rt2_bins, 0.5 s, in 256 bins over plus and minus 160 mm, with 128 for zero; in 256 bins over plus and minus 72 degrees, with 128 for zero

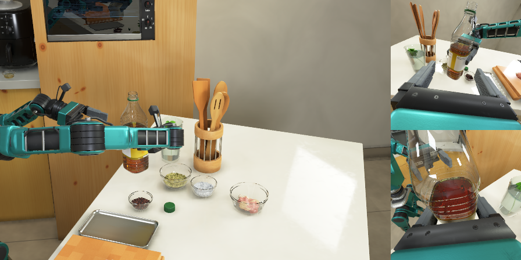R 428 -388 1084, 16 91 -38, 99 -16 3, 77. L 394 -261 1113, 34 -93 -17, -94 -34 0, 94. Camera -664 -1375 1877, 73 50 -46, 58 -82 3

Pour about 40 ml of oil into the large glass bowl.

0 131 87 146 128 123 94 72 128 128 128 128 128 128 0
